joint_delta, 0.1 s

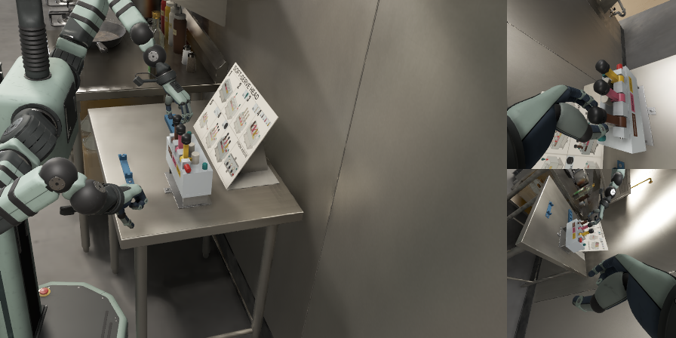R joints 129 104 90 112 83 -42 -139, 341 -383 1118, 34 16 -93, 30 91 27, 28, tips 13 11 104, 13 67 106, 5 37 62, -8 34 55. L joints 159 38 34 134 30 -3 -35, 418 134 1086, -1 1 -100, -84 54 1, 33, tips 13 -17 104, 20 -63 105, 5 -62 105, -9 -34 55. Torso joints 765. Base. Camera 450 -1409 1954, 12 82 -56, 99 -8 10

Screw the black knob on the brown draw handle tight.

R500499499500499501500501t500500500i500499500m500500499r500500500 L467414613530682568862501t500500500i500500500m500499500r500500500 B500500500
